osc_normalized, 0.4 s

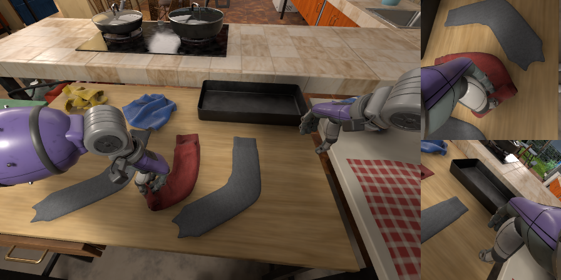R 479 -259 952, 0 0 -100, 98 19 0, 50, tips 15 15 124, 21 79 125, 4 80 125, -13 80 122. L 390 164 850, -23 34 -91, -50 76 41, 5, tips 15 -38 124, 21 -58 125, 4 -57 125, -13 -54 122. Base. Head 0 49. Camera 167 0 1305, 66 0 -75, 0 -100 0

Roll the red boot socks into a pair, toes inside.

[0.000, 0.000, 0.000, 0.000, 0.000, 0.000, -0.03, 0.000, 0.000, 0.000, 0.000, 0.000, 0.000, 0.000, 0.000, 0.000, 0.000, 0.000, 0.000, 0.021, -0.023, 0.009, 0.175, 0.136, 0.071, 1.00, 0.000, 0.000, 0.000, 0.000, 0.000, 0.000, 0.000, 0.000, 0.000, 0.000, 0.000, 0.000, 0.000, 0.000, 0.000, 0.000, 0.000]
